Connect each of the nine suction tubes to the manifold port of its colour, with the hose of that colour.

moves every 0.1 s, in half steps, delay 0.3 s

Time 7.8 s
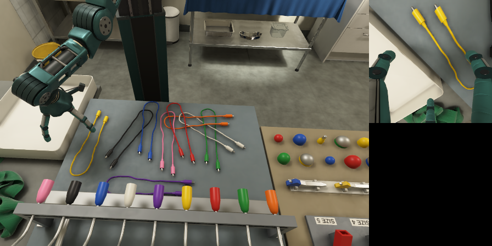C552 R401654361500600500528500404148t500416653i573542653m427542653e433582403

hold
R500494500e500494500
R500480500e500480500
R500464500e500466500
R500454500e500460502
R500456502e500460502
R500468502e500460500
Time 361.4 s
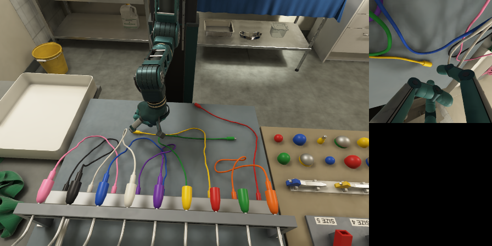C552 R461656363446584508417446512035t500530607i520512652m480512653e486603426

R502536498
R502544498500502498500
R502544500
R500532500
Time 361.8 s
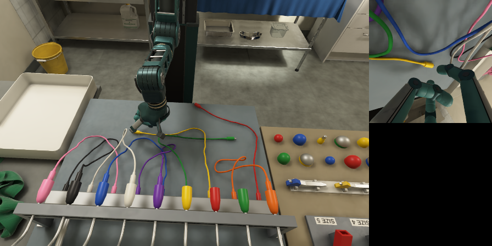C552 R462659363446584508417446513035t500530607i520512652m480512653e486603426

R500518500
hold
hold
R500500500
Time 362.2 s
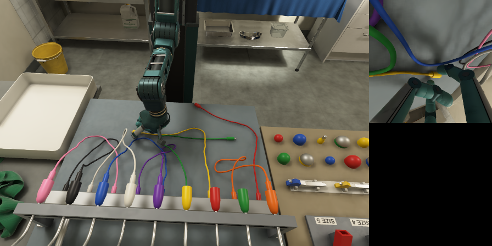C552 R462667363447584508417446513035t500529607i521512652m480512653e486603426

hold
Ri491495500m509495500
Ri479488489m500500499
Ri479488488m517490495
Ri480489487m522487487
Ri481489484m522487486
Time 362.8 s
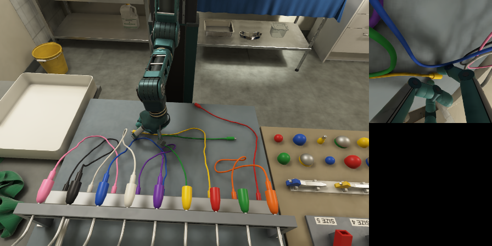C552 R462667363447584508417446513033t500530607i519511652m480511653e486603426

Ri480489483m521488487
Ri479488482
hold
Rt500500499
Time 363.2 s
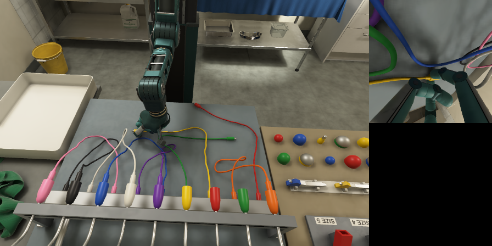C552 R462667363447584508417446513021t500529607i507504648m484509652e486603426

Ri480488482
hold
hold
hold
R498492502
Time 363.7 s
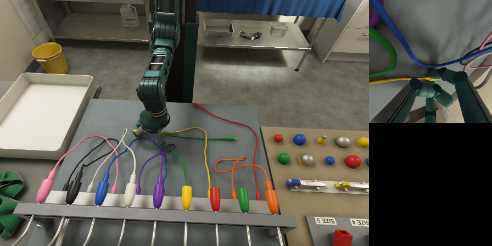C552 R462667363447584508417446513021t500529606i507504647m483510652e486603426

R499482504
R499486506
R497496507
R497508507
R499516504
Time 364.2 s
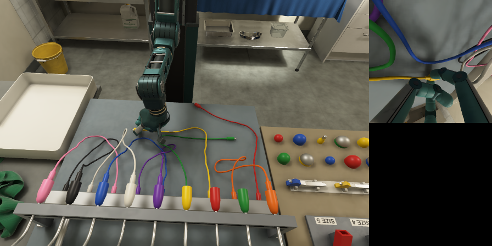C552 R462665363447585508417447513021t500529606i507504647m483510652e486603426

R498514502
hold
hold
Ri497498497m501500499
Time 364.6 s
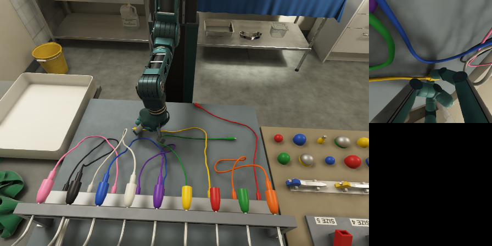C552 R461667365447584508417446513021t500529606i507504647m483510652e486603427

Ri511506499m493504500
Rm491505499
Ri511506498m491505499
Ri511507503m498501501
Ri506503505m503498501
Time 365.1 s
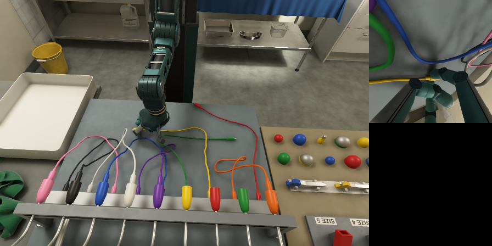C552 R461667365447584508417446513024t500530606i508505646m482511652e486603427

Ri501501505m505497501
Ri499499504
hold
hold
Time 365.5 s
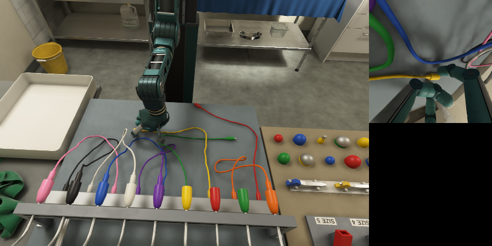C552 R461667365447584508417446513039t500529606i522513648m476514652e486603428

hold
R502500502502498500500
R507500503502494500500
R507500503500494500500
R505500505500494500500
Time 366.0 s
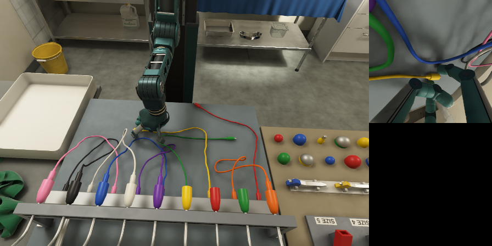C552 R461667365447584508417446513035t500529606i521512652m479512652e486603428

R503500504
hold
hold
hold
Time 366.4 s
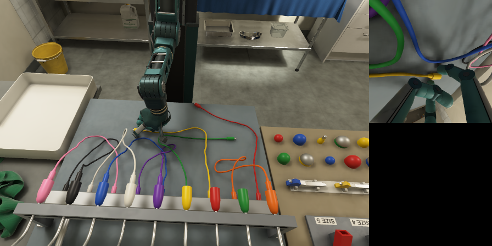C552 R462667365447584506416446509035t500530606i521512652m479512652e486604429

Ri486492498m515491497
Ri479488489m521488489
Ri478487487m522487487
Ri479488485m521488484
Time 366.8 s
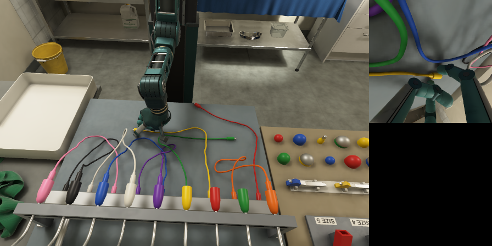C552 R462667365447584506416447509034t500529606i521512652m480512652e486604429

Ri479488485
Rm521488484
hold
Ri479488485
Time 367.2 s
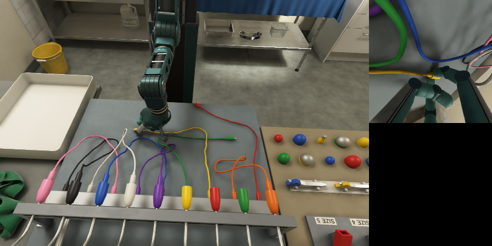C552 R462667365447584506416446509021t500529606i512507650m489506649e486604429

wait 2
R506476497498496502500
R510450490499490504500
R526428475498476509500
R541414460496460513500
R551414448495450515500
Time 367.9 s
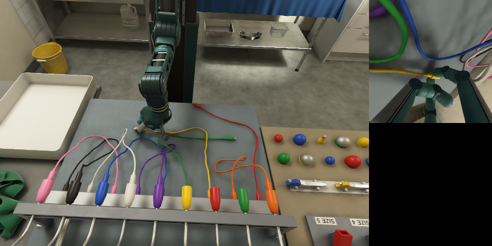C552 R463663365446584504416446507021t500529606i512507650m489506649e486604429

R556422439495446515500
R559430432493442516500
R560438426490440512500
R561448422492440510500
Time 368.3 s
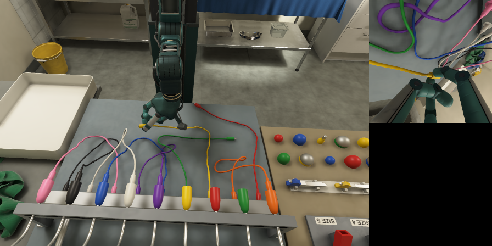C552 R472645355440578483423438484021t500529606i512507650m489506649e489603427

R560458420495438507500
R559474420498436502500
R555488423504436499500
R548502428510436498500
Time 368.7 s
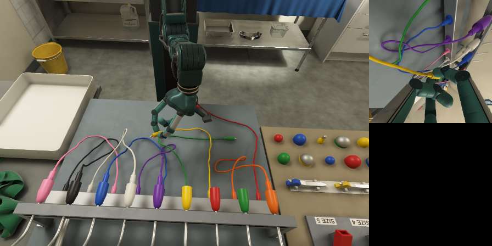C552 R486632338448571453443430457021t500529606i512507650m489506649e493601420

R541514436516438497500
R534520441522440496500
R529520446524444498500
R518514456522462500500
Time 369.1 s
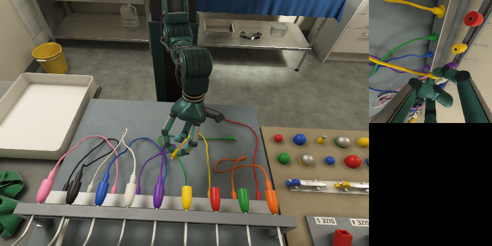C552 R498631321476574437470433432021t500529606i512507650m489506649e496596409

R510506468518480501500
R503500483510492500500
hold
hold
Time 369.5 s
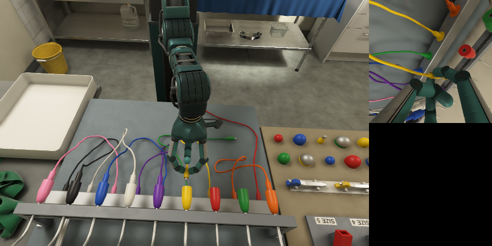C552 R504635310497584446496446416021t500529606i512507650m489506649e496586393

hold
hold
R499502496
R501500492502500500500
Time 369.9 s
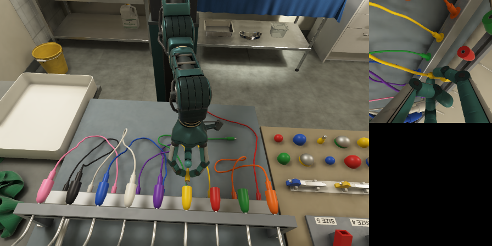C552 R504635309498586448497448414021t500529606i512507650m489506649e496582389

R500498488
R499498486
R499498486
R499498486
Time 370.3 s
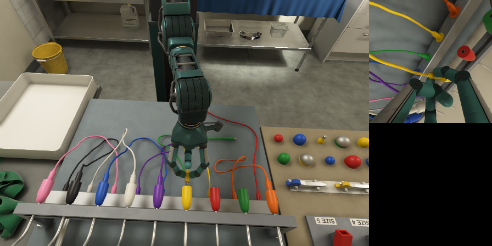C552 R504635308498586449497449414021t500529606i512507650m489506649e496581388

R501498484
R501498482
R499500482
R497500484
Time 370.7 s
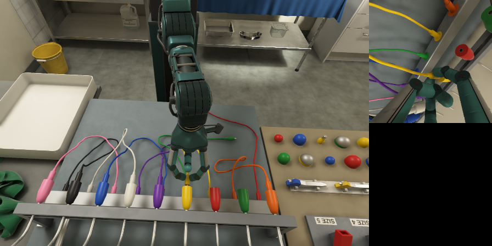C552 R504635306498586450497450414021t500529606i512507649m489506649e496578385

R498500490
R499500496
R500500498
hold
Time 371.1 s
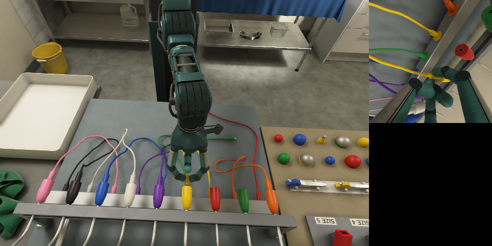C552 R504635305498587450497450414021t500529606i512507649m489506649e496577384

hold
Ri496498496m504498496
Ri511506498m489506498
hold
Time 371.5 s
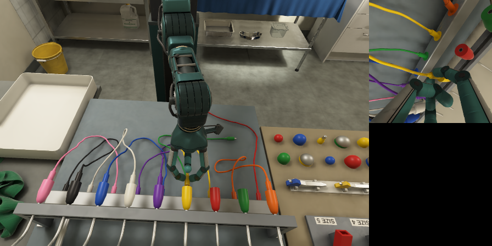C552 R504635306498586449497449414021t500529606i512507649m489506649e496578385

Ri511506497m489506497
Ri506504502m492504502
Ri501500505m498501505
Ri496498504m502499504
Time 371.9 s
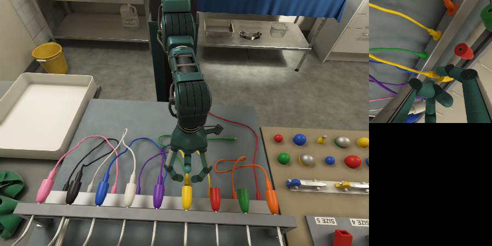C552 R504635305498586449497449414033t500529606i520512647m481511647e496578385

Ri496498503m503498503
Rm502499502
hold
hold
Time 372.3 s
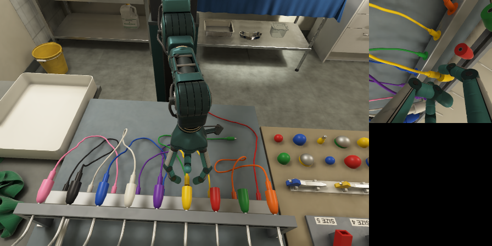C552 R504635305498586449497449414037t500530606i522513651m478513650e496578385

R501506516
R501510528500498500500
R500508522
R499502508m501500500
hold
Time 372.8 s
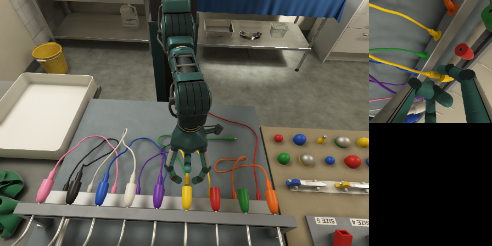C552 R504635306498586449497449414035t500529606i521512652m479512652e496579386

hold
hold
hold
Ri486492498m515492497
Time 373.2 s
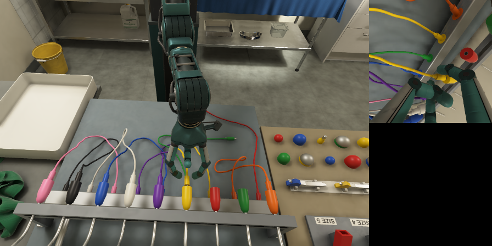C552 R504636309499586449498449414035t500530606i521512652m479512652e496582389

Ri479488490m521488489
Ri479488489m521488488
Ri479488485m520489485
Ri480488484m520488484
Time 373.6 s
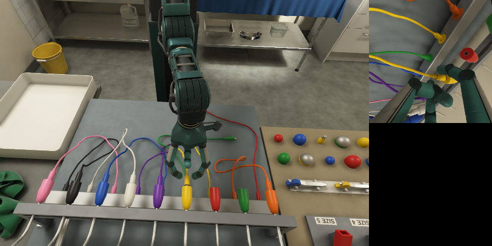C552 R504637309499586449498449414031t500529606i518511652m482510652e496582389

hold
Rm520489484
hold
hold
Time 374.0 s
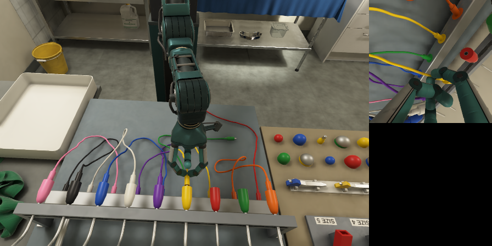C552 R504637309499586449498449414016t500529606i509505648m492505648e496582389

R499498494
R499498486
R500492480500502500500
R499488472
R499490464
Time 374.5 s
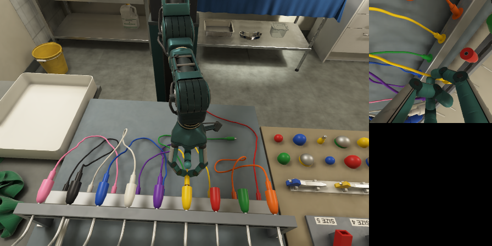C552 R504637309499586450498450414016t500529606i508505648m492504648e496581388

R499490460496502499500
R498488458
R497492462
R497490462
